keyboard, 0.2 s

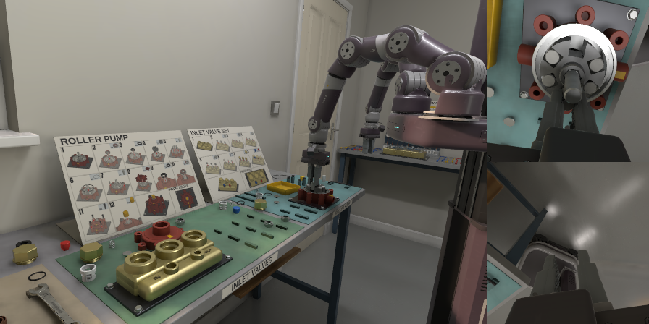R 670 226 1533, 1 100 1, 92 -1 38, 24. L 287 292 1105, 0 100 0, 79 0 -62, 14. Base. Camera 378, 1 20 98, 100 -5 0

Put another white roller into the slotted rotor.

L> f5 x14
